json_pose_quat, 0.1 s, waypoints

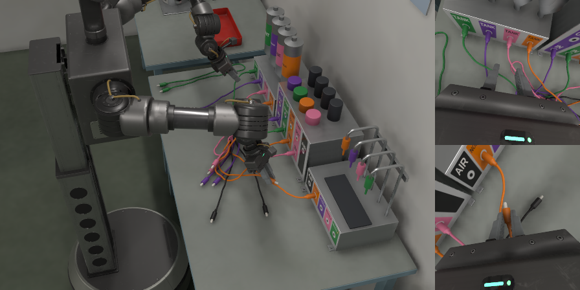R 548 -269 81, 37 -33 -87, -67 -75 0, 15. L 554 232 159, 57 0 -82, 0 -100 0, 34. Base. Camera 108 -1380 1420, 16 69 -70, 97 -23 -1
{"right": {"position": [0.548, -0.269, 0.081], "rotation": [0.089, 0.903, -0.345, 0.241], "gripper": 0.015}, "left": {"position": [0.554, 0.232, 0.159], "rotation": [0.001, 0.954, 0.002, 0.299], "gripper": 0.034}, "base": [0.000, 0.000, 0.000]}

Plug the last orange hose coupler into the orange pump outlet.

{"right": {"position": [0.567, -0.191, 0.131], "rotation": [0.059, 0.937, -0.216, 0.268], "gripper": 0.000}, "left": {"position": [0.555, 0.233, 0.159]}}
